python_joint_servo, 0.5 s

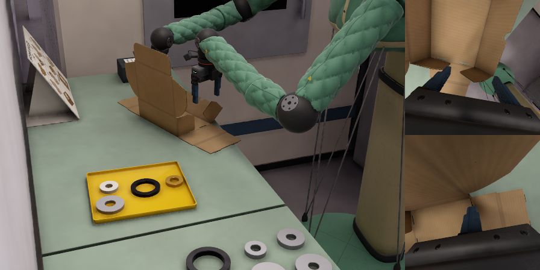R joints 39 40 -55 95 48 -68 11, 819 -209 91, 32 20 -92, 54 -84 1, 0. L joints 42 19 -69 105 46 -99 15, 613 -84 114, 1 -2 -100, -85 -53 0, 95. Torso joints 885. Base. Camera 928 1638 875, -15 -87 -47, -99 17 1
right.servo_j([0.675, 0.696, -0.953, 1.659, 0.841, -1.190, 0.191])
right.gripper.move(0.000)
left.servo_j([0.740, 0.336, -1.212, 1.832, 0.807, -1.733, 0.265])
left.gripper.move(0.095)
torso.move(0.885)
base.move(0.000, 0.000, 0.000)

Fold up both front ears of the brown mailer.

right.servo_j([0.670, 0.689, -0.955, 1.644, 0.842, -1.176, 0.182])
left.servo_j([0.721, 0.357, -1.223, 1.829, 0.802, -1.725, 0.255])
